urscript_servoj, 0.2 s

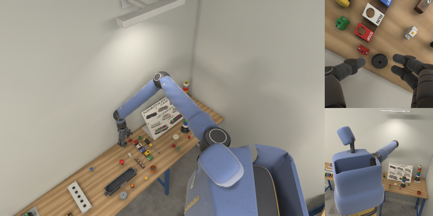R joints 94 54 -133 88 -50 3 43, 741 -534 872, 1 0 -100, 14 99 1, 61, tips 0 -43 169, 15 41 171, -15 41 171. Torso joints 893. Base. Camera 220 346 2386, 14 -65 -75, -98 -19 -1
servoj([1.6466, 0.9360, -2.3131, 1.5396, -0.8797, 0.0549, 0.7523])
rq_move(153)
set_thumb([0.000, -0.043, 0.169])
set_index([0.015, 0.041, 0.171])
set_middle([-0.015, 0.041, 0.171])
set_torso([0.893])
set_base([0.000, 0.000, 0.0000])

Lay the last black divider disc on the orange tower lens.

servoj([1.5140, 0.9357, -2.1219, 1.4487, -0.9618, 0.0278, 0.6761])
set_index([0.015, 0.041, 0.170])
set_middle([-0.015, 0.041, 0.170])
set_base([0.000, 0.000, 0.0001])
